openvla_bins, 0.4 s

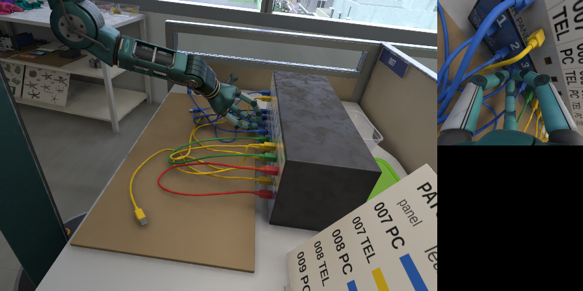R 105 -71 802, 80 54 26, 19 17 -97, 5, tips 0 -11 153, 11 6 152, -9 5 153. Base. Camera 442, 7 -82 -57

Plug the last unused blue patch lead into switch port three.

135 128 127 128 128 128 0 128 128 128 128 128 128 128 128 128 128 128 128
